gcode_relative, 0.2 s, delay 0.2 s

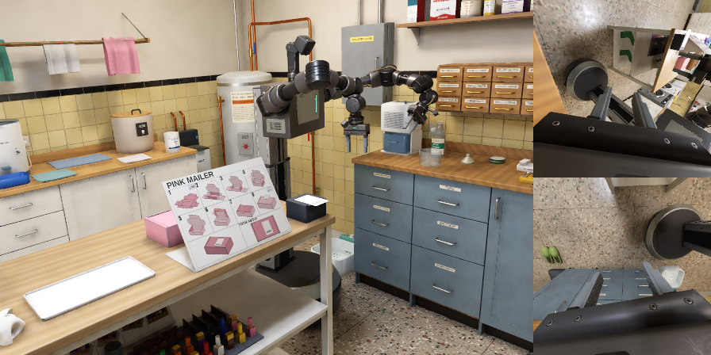R 479 -150 187, 3 0 -100, -100 -1 -3, 70. L 577 243 222, -28 -65 -70, -28 -65 71, 36. Base. Camera 1319 -1977 643, -58 77 -28, 81 59 -5

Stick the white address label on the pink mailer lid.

M100 (base) 40.4 -1.7 -5.2
